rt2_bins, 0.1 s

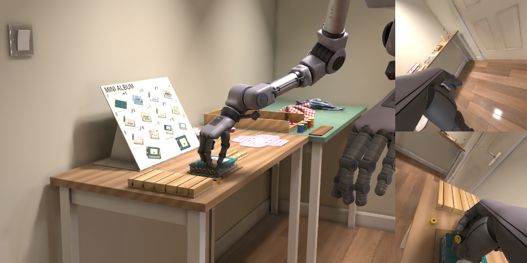R 340 -421 54, 5 -1 -100, 99 9 5, 22, tips 15 28 124, 22 65 125, 5 65 125, -11 40 66, -27 38 59. L 593 425 239, 0 0 -100, -100 0 0, 96, tips 15 12 123, 26 -105 124, 5 -106 125, -16 -106 122, -40 -102 103. Base. Camera 1124 891 439, -47 -86 -19, -88 48 1

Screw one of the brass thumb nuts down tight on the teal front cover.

0 128 128 128 128 127 161 198 128 128 128 128 128 128 128 128 128 128 128 128 128 128 128 128 128 128 128 128 128 0 128 128 128 128 128 128 128 128 128 128 128 128 128 128 128 128 128 128
